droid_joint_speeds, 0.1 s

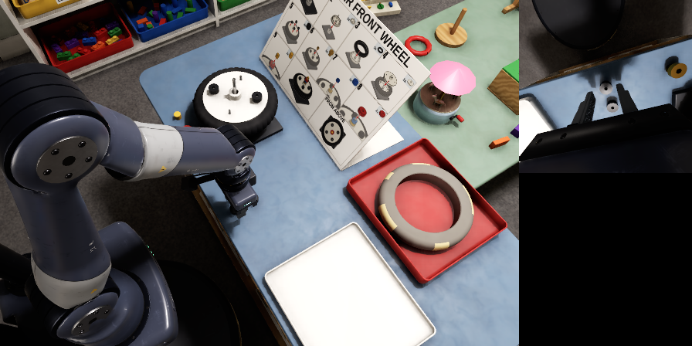R joints -11 25 112 0 44 10, 385 64 42, -1 0 -100, -1 100 0, 42. Torso joints 412. Base. Camera 249 -266 843, 24 41 -88, 86 -51 0

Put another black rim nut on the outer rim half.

[0.00, 0.12, 0.04, 0.00, -0.17, 0.00, 0.62, 0.000, 0.000, 0.000, 0.00]
